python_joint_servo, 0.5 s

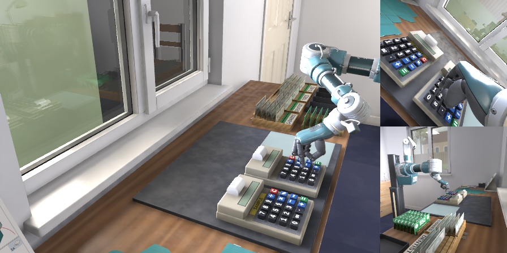R joints 95 26 -104 131 46 -91 114, 437 26 861, 8 4 -100, 99 -7 8, 0, tips 21 44 81, 17 48 125, 6 44 74, -10 41 66, -23 39 59. Torso joints 590. Base. Camera 656 982 1413, 13 -90 -42, -99 -13 -1
arm.servo_j([1.666, 0.449, -1.820, 2.279, 0.804, -1.588, 1.982])
arm.gripper.move(0.000)
arm.move_thumb(0.021, 0.044, 0.081)
arm.move_index(0.017, 0.048, 0.125)
arm.move_middle(0.006, 0.044, 0.074)
arm.move_ring(-0.010, 0.041, 0.066)
arm.move_little(-0.023, 0.039, 0.059)
torso.move(0.590)
base.move(0.000, 0.000, 0.000)

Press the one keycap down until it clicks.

arm.servo_j([1.682, 0.775, -2.002, 2.351, 0.439, -0.867, 1.484])
arm.move_thumb(0.021, 0.045, 0.080)
arm.move_index(0.017, 0.049, 0.125)
arm.move_ring(-0.010, 0.040, 0.067)
arm.move_little(-0.022, 0.038, 0.060)
torso.move(0.591)
